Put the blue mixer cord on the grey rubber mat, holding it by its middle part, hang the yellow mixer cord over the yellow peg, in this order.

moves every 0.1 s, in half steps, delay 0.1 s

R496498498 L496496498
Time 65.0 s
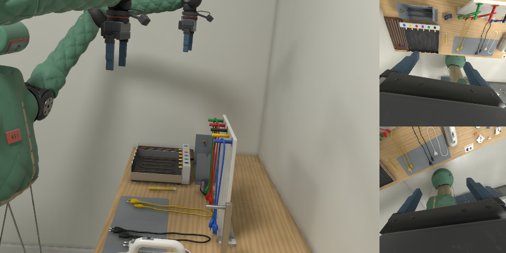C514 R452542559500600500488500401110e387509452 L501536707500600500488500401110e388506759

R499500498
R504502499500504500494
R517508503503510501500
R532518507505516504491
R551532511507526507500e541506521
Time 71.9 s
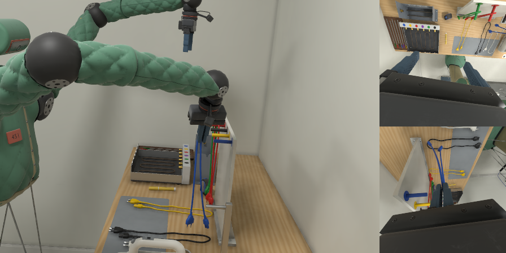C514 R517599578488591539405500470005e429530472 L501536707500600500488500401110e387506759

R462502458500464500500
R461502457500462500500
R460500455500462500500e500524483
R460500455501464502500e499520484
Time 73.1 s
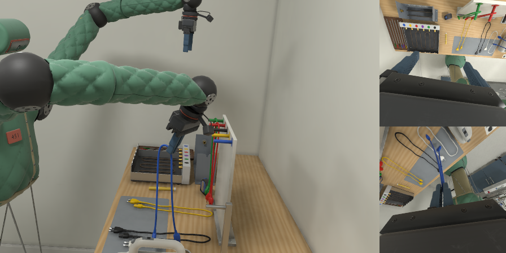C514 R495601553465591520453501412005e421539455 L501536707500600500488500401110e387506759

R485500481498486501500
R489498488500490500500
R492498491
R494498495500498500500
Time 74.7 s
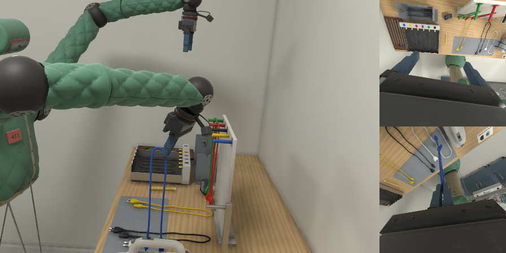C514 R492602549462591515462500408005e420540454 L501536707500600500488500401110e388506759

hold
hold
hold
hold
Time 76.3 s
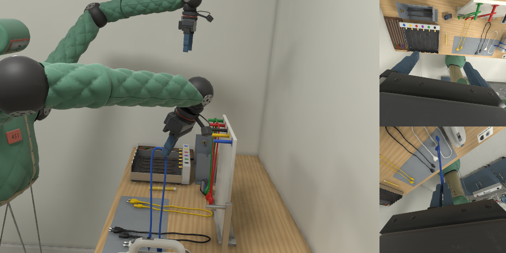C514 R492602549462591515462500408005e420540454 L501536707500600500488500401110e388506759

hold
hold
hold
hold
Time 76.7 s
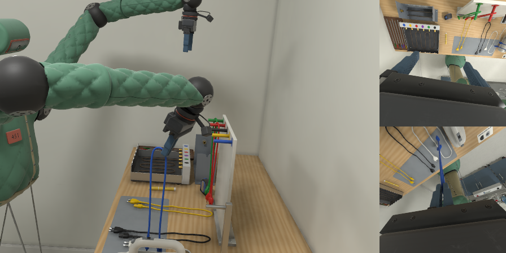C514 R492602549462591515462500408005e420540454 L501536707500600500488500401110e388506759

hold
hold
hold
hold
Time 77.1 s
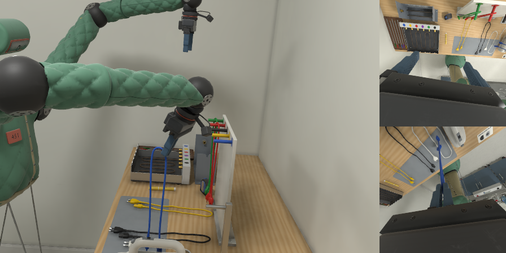C514 R492602549462591515462500408005e420540454 L501536707500600500488500401110e388506759

hold
hold
R493500504
R489504512499502496500
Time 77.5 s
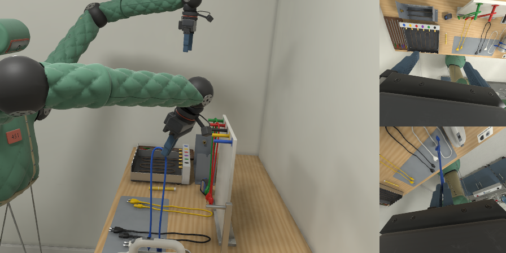C514 R492602549463591515462500408005e420540454 L501536707500600500488500401110e388506759

R478514532497504492500e510494515
R468522549495504489500e512486521
R463528566494506487500e519486528
R461530577494506485500e525484536
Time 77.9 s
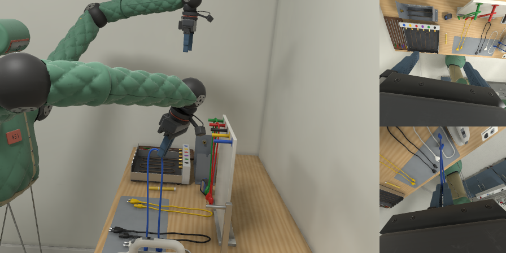C514 R487606558469594513459499409005e421537457 L501536707500600500488500401110e387506759

R464530585493504483500e531480546
R466526586493504483500e535478556
R468526587494504485500e538476563
R469530586494504485500e540476570
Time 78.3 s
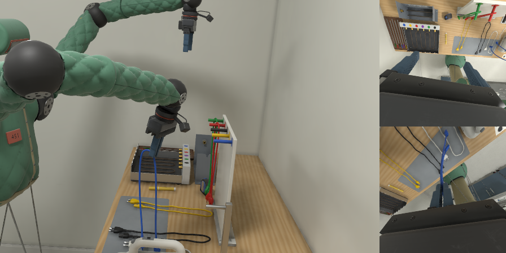C514 R480613576480598509456499410005e427531468 L501536707500600500488500401110e388506759

R471534585493502483500e542478576
R470540581494502485500e542482580
R472546580493502486500
R474550576493504486500
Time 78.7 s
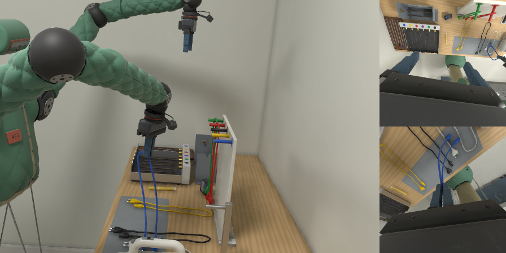C514 R474621595491600504454500411005e434525484 L501536707500600500488500401110e388506759

R473558574494504485500e544490596
R474562568494504485500e540492601
R476564565493504486500e540496606
R476568560493504486500e538502609
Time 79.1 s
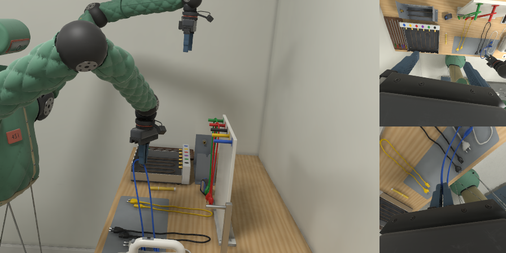C514 R469635611502600498452499412005e442521506 L501536707500600500488500401110e388506759

R478572556493504486500e536506613
R480578552492504484500
R483580546493504483500
R483584538492504481500
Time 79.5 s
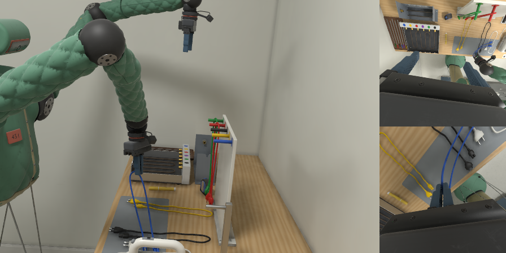C514 R465652623513599491449499414005e448522530 L501536707500600500488500401110e388506759

R486586533490504482500e523528627
R489588530489504481500
R490584521489502481500e531564595
R491582516490502482500e551606550
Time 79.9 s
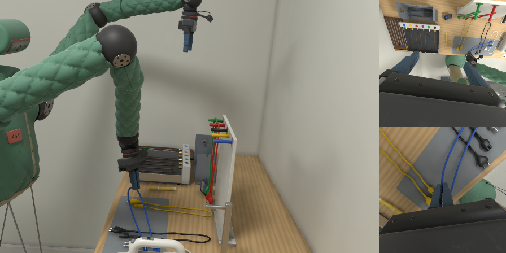C514 R463671631526595483446500416005e452528555 L501536707500600500488500401110e388506758

R494572509492502484500e559626516
R498560504493500486500e549620505
R497548502492500488500e538606503
R495536503493500490500e528586503
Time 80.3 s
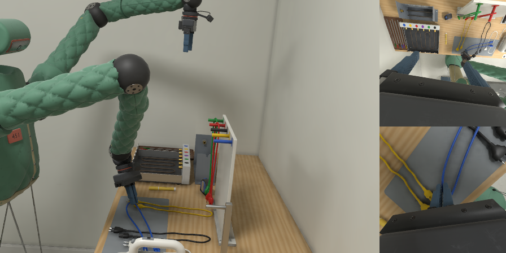C514 R462687633536591477446500416005e462552556 L502536707500600500488500401110e388506758

R494522502e517556503
R497510499499500496500e507530507
R499502498
hold
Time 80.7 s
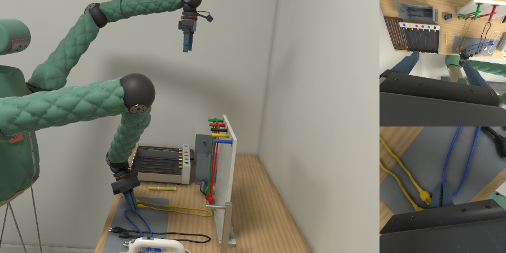C514 R462691634540588474445500416005e464558557 L501536707500600500488500401110e388506759

hold
hold
hold
hold
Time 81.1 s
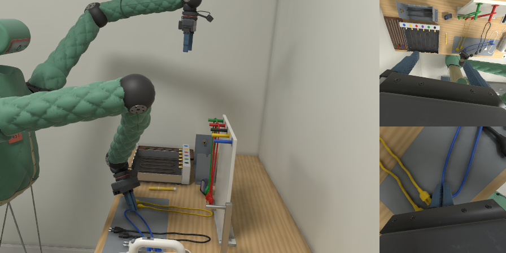C514 R462691633539588474445500416005e464558557 L501536707500600500488500401110e388506758

R497498499500500500517
hold
hold
hold
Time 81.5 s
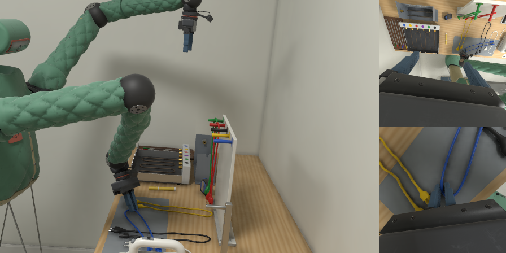C514 R462691634539588474445500416022e464558557 L501536707500600500488500401110e388506758

R499496498
R499490498
R497480499
R496462498
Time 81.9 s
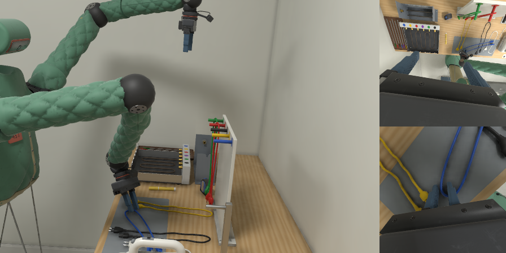C514 R462690633539588474445500416022e464557556 L501536707500600500488500401110e388506758

R498444497
R499438498
R499442498
R499458498
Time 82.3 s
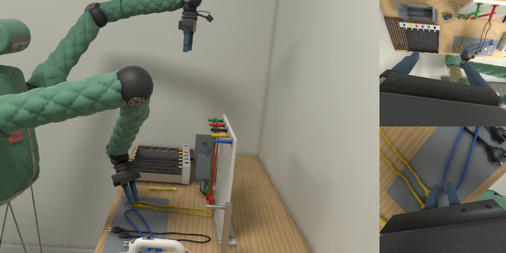C514 R462679634539588475445500416022e462549552 L501536707500600500488500401110e388506758

R497476499
R499490498
hold
hold
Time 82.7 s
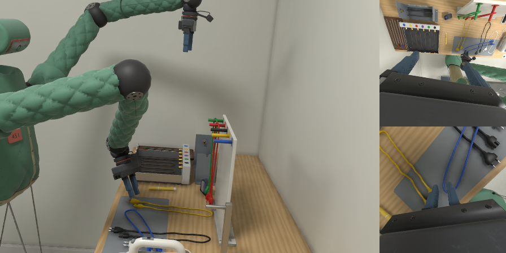C514 R462675634539588474445500416022e461547551 L501536707500600500488500401110e388506758

hold
R502498499500498500500
R509498503500496500500
R528498510501490502500e503510498
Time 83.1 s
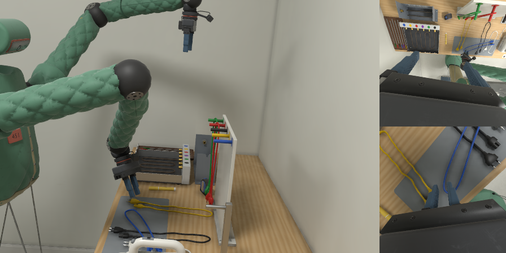C514 R463675634540588475446500416022e461547551 L501536707500600500488500401110e388506758

R550500517501482504500e504512492
R573502523502474506500e507518488
R593504531503468508500
R608504538503462508500
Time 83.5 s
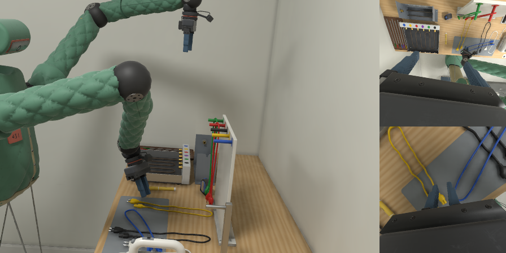C514 R478676639539590483462499407022e462549548 L501536707500600500488500401110e388506758

R615504541503460508503
R619504540504460507500
R613506534504464507500
R607510529503470505500e516560506
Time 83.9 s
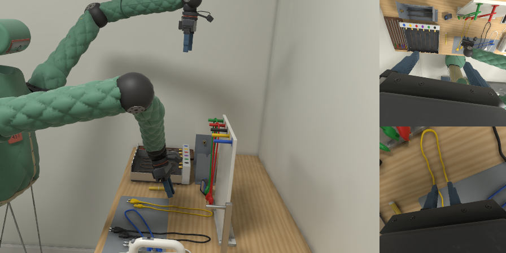C514 R503678648536593495490499401025e465558545 L501536707500600500488500401110e388506758

R598514523503478505500e515558514
R576512516502486503500
R553510507
R531506503502496499500
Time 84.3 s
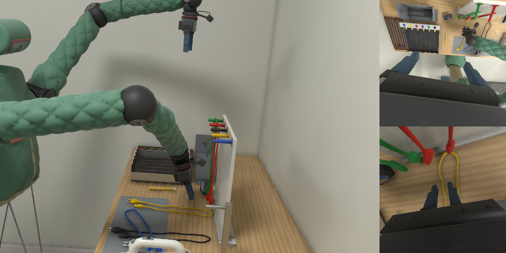C514 R521681651534594500501500400025e467566546 L501536707500600500488500401110e387506759

R513502498
R503496498
hold
hold
hold
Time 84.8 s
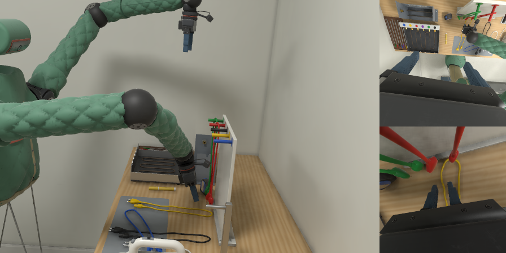C514 R523682652534594501502500400025e467567546 L501536707500600500488500401110e387506759

hold
R502506499
R504518499500500500497
R510532500
R516542502
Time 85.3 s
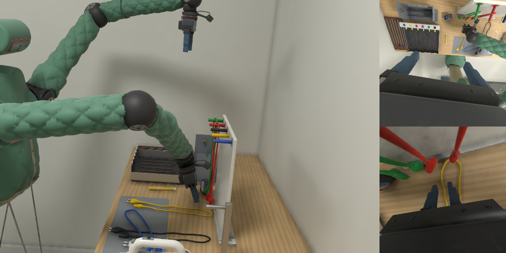C514 R524685652534594501502500400025e468571547 L501536707500600500488500401110e387506759

R516540502
R510528500
R504514499
R501506497
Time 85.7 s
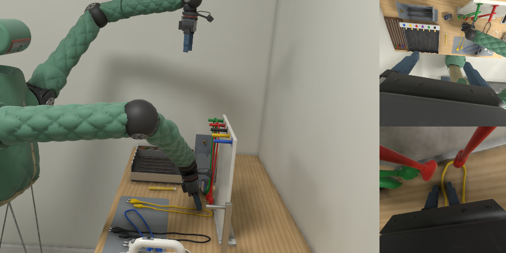C514 R527693652534594501502500400022e468576549 L502536707500600500488500401110e387506759

hold
hold
R499502498500500500479
hold
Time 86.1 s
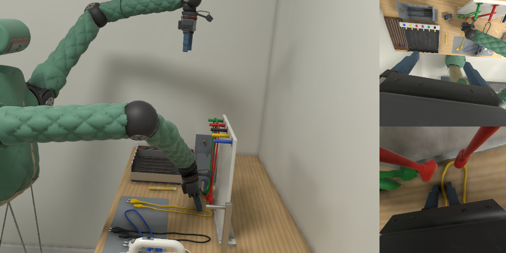C514 R528693652534594501502500400022e468577550 L501536707500600500488500401110e388506759

hold
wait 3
R501500497
R499498496500502500500
R495494489500504500500
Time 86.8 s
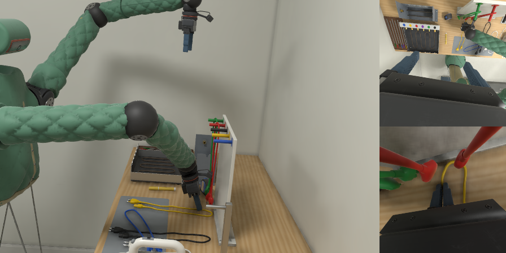C514 R528693652534594501502500400005e468577550 L501536707500600500488500401110e388506759

R492488481501506497500
R485476471501512497500
R476464465501514497500
R469450465500514493500
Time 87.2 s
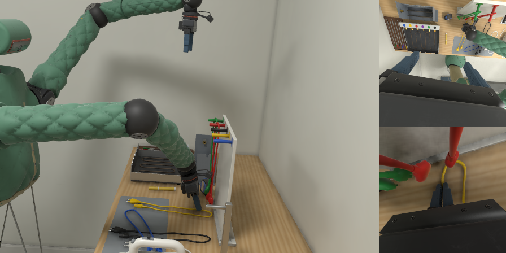C514 R526690648535594499496500400005e468572545 L502536707500600500488500401110e387506759

R465434470499510488500e489444491
R463416481499504484500
R464404493498498479500
R466396499498496479500
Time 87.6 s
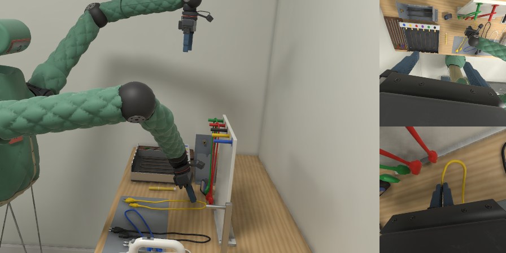C514 R519675643544590497490501400005e464555542 L501536707500600500488500401110e387506759

R468392500498496479500
R473390499498502482500e472428509
R478388500496506483500
R483386500495512486500
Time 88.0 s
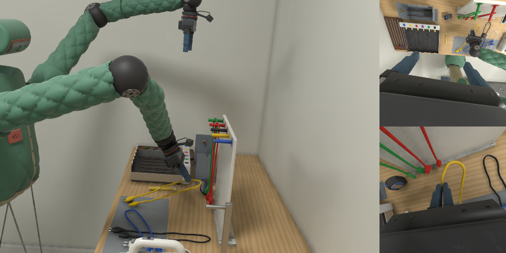C514 R513652643557582496491501400005e457536541 L501536707500600500488500401110e388506758

R486390497497516488500
R491384497497518488500
R491388497498520489500e468444524
R491386497498520489500
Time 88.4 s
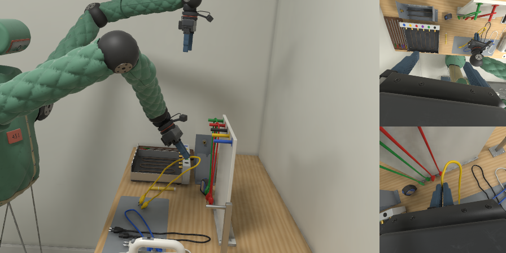C514 R510629643563576487480500402005e449522543 L501536707500600500488500401110e388506759

R491388497497520488500
R493394493497522488500
R495404486496524491500
R500426476497526495500
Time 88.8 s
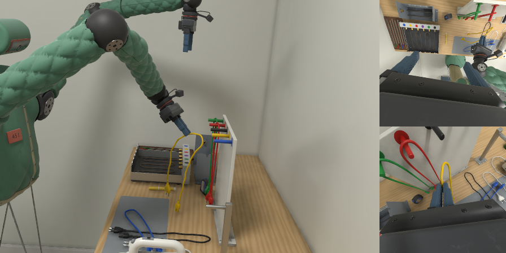C514 R509606642566570475465500406005e441511546 L501536707500600500488500401110e388506758

R505444465499530496500
R510468454499534496500e495496521
R514484447499538498500
R513492445498538501500
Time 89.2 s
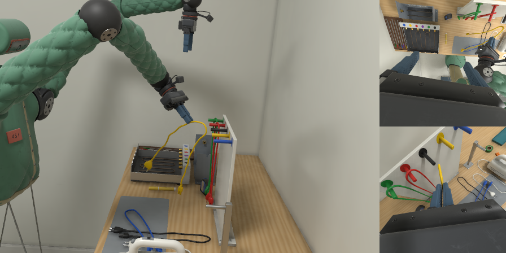C514 R511596634561568459444500417005e438507547 L501536707500600500488500401110e388506758

R515492444500538500500
R513494448499536498500
R512494451500534500500
R509496460500528500500
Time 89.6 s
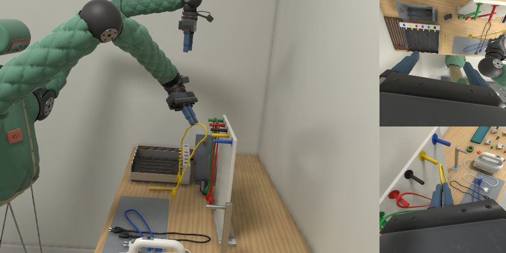C514 R515596623547568444423500436005e439509547 L501536707500600500488500401110e388506758

R506496469500520500500
R501496480500512500500
R499496488500506500500
hold
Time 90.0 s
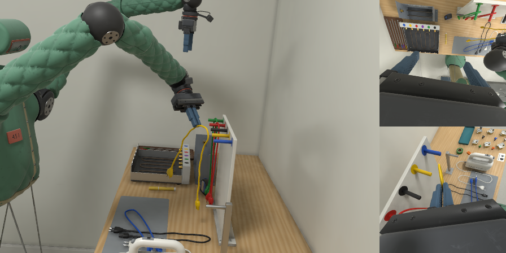C514 R516596618539568438415500447005e440510547 L501536707500600500488500401110e388506758

hold
hold
hold
hold
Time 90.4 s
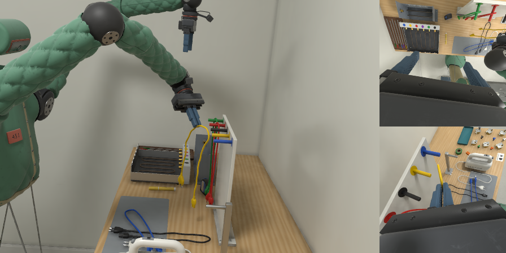C514 R517595618539568438415500447005e440510547 L501536707500600500488500401110e388506758

hold
hold
hold
hold
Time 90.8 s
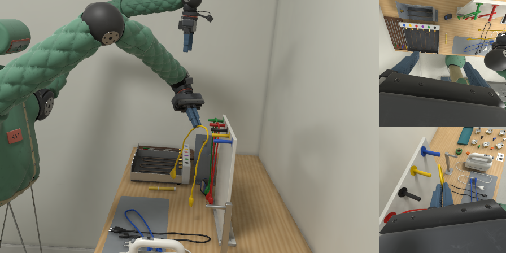C514 R517595618539568438415500447005e440510547 L501536707500600500488500401110e388506758

hold
hold
hold
hold
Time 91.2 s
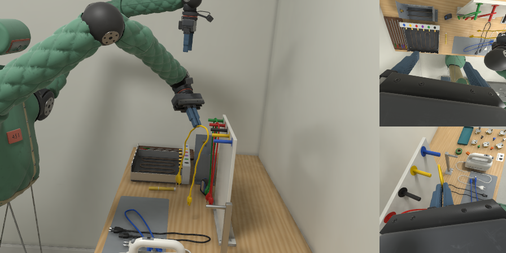C514 R517595618539568438415500447005e440510547 L501536707500600500488500401110e388506758

hold
hold
hold
hold
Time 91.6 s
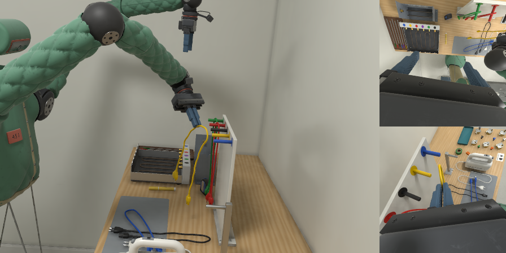C514 R517595618539568438415500447005e440510547 L501536707500600500488500401110e388506758

hold
hold
hold
hold
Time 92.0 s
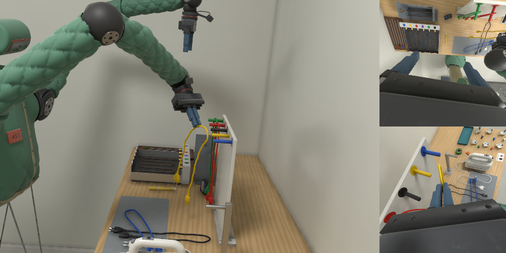C514 R517595618539568438415500447005e440510547 L501536707500600500488500401110e388506758

hold
hold
hold
hold
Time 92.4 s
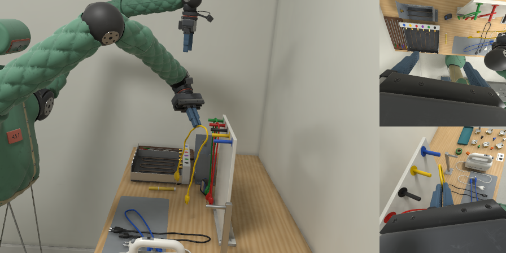C514 R517595618539568438415500447005e440510547 L501536707500600500488500401110e388506758

hold
hold
hold
hold
